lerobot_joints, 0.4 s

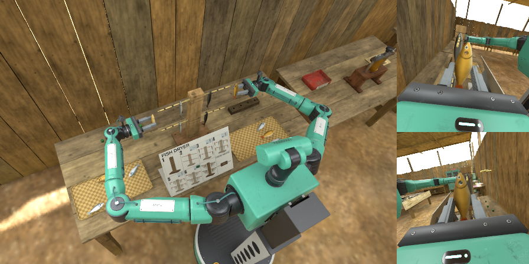R joints 69 57 -72 88 0 61 -95, 625 -208 346, 0 98 18, 100 0 0, 36. L joints 82 65 -85 81 -2 74 -92, 624 314 349, 1 -100 0, -100 -1 0, 36. Torso joints 591. Base. Camera -146 547 1481, 45 -31 -84, -46 -88 8
{"right_j1.pos": 69.1, "right_j2.pos": 57.3, "right_j3.pos": -71.5, "right_j4.pos": 88.4, "right_j5.pos": 0.4, "right_j6.pos": 61.3, "right_j7.pos": -95.3, "right_grip.pos": 33, "left_j1.pos": 82.2, "left_j2.pos": 64.8, "left_j3.pos": -84.7, "left_j4.pos": 80.7, "left_j5.pos": -2.3, "left_j6.pos": 73.8, "left_j7.pos": -92.4, "left_grip.pos": 33, "t1.pos": 590.6, "forward.pos": 0.0, "left.pos": 0.0, "turn_left.pos": 0.0}

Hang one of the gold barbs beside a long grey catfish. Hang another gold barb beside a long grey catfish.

{"right_j1.pos": 70.2, "right_j2.pos": 53.5, "right_j3.pos": -71.2, "right_j4.pos": 84.5, "right_j5.pos": -1.8, "right_j6.pos": 62.7, "right_j7.pos": -98.3, "right_grip.pos": 30, "left_j1.pos": 84.8, "left_j2.pos": 61.3, "left_j3.pos": -87.9, "left_j4.pos": 77.6, "left_j5.pos": -1.2, "left_j6.pos": 73.8, "left_j7.pos": -93.4, "left_grip.pos": 30, "t1.pos": 587.6, "forward.pos": 0.0, "left.pos": 0.1, "turn_left.pos": 0.0}
